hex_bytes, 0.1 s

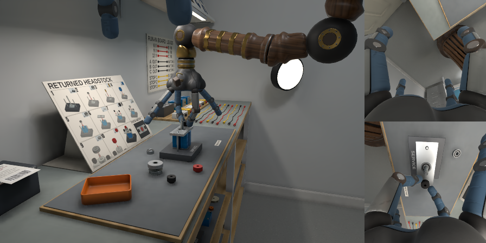R 13 200 871, 0 100 0, -49 0 87, 28, tips 0 -24 179, 144 0 159, 0 24 179, -143 0 160. L -112 -47 249, 0 100 0, 15 0 99, 195, tips 0 110 179, 110 0 179, 0 -110 179, -110 0 179. Base. Camera 322, 0 23 97, 100 0 0

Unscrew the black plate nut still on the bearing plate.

8008008008027FD9AFDB1800800800800800800800800800800800800800800800800800800000800800800800800800800800800800800800800800800
